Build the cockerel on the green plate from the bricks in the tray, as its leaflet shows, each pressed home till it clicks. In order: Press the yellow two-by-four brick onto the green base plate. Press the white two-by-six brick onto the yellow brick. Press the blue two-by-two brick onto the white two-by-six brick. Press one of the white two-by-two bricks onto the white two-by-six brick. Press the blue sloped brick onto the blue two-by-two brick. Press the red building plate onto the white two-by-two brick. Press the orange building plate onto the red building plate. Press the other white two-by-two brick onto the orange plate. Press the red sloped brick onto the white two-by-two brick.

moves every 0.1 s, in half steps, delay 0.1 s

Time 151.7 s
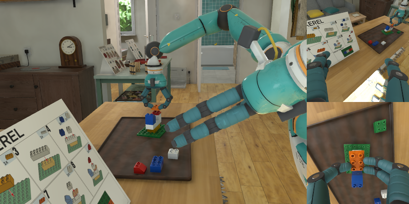C516 R495583524500600500595500469025t500477630i512519631m488519631e564496522 L516536353444558559573502568126t500575645i512426647m488426647e570555269

R499504498500500500500
hold
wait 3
R498504501500504500500
R498506501498508501500
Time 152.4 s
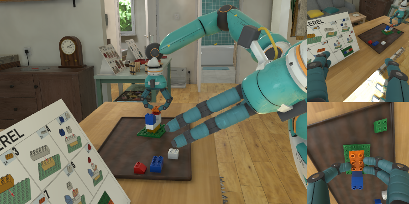C516 R495583524500600500595500469025t500477630i512519631m488519631e564496522 L516536352443558559573502568126t500575645i512426647m488426647e570554269

R498506501
R501504502
R500504500
R500504500
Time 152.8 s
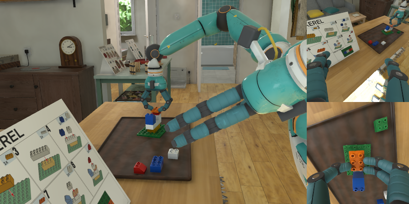C516 R495585524500600499594500466025t500477630i512519631m488519631e563497522 L516536352443558559573502568126t500575645i512426647m488426647e570554269

hold
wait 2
R500510500
R502516499
R502524499
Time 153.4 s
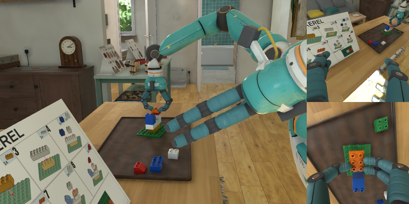C516 R495585524499600499594500466025t500477629i512519631m488519631e563497522 L516536352443558559573502568126t500575645i512426647m488426647e570554269

R502528499
R502526499
R502524499
R500516500
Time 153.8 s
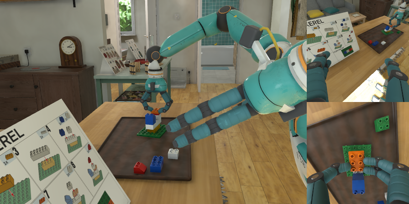C516 R495586524499600500594501466026t500476629i512519629m488519629e563497522 L517536352443558559573502568126t500575645i512426647m488426647e570555269

R500506500
R500500500
R500496500
R500496500i500492497
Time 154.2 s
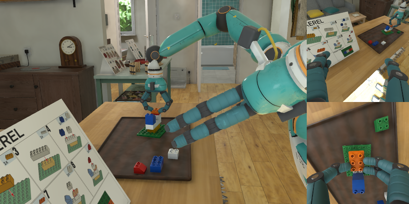C516 R495586524500600499594500466025t500477629i512519630m488519630e563497522 L516536352444558559573502568126t500575645i512426647m488426647e570555269

hold
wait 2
Rt500509496i500493497
R500502500t500504498i500497498m500496498
Rt500499500i500501500m500501500
